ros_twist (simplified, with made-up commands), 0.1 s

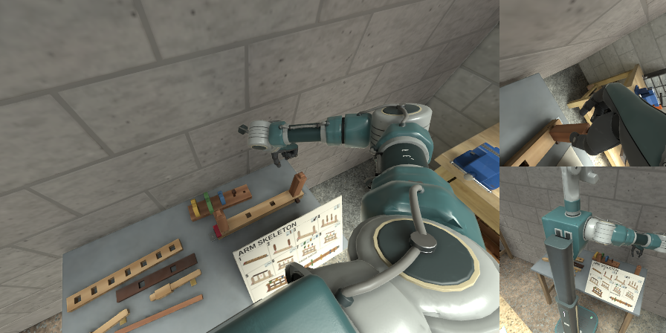R 458 -351 242, -25 -7 -97, 34 -94 -2, 19, tips 15 23 125, 15 70 126, 6 44 74, -10 41 66, -21 39 59. Base. Head -27 56. Camera 117 -37 867, 50 -25 -83, -45 -89 0

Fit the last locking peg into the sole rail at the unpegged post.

twist: {linear: {x: 0.132, y: 0.069, z: -0.070}, angular: {x: 0.00, y: -0.03, z: 0.76}}
gripper: {position: 0.019}
thumb: {thumb_x: 0.000, thumb_y: 0.000, thumb_z: 0.000}
index: {index_x: 0.000, index_y: 0.000, index_z: 0.000}
middle: {middle_x: 0.000, middle_y: 0.000, middle_z: 0.000}
ring: {ring_x: 0.000, ring_y: 0.000, ring_z: 0.000}
little: {little_x: 0.000, little_y: 0.000, little_z: 0.000}
cmd_vel: {linear: {x: 0.000, y: 0.000}, angular: {z: 0.00}}
head: {pan: 0.00, tilt: 0.00}
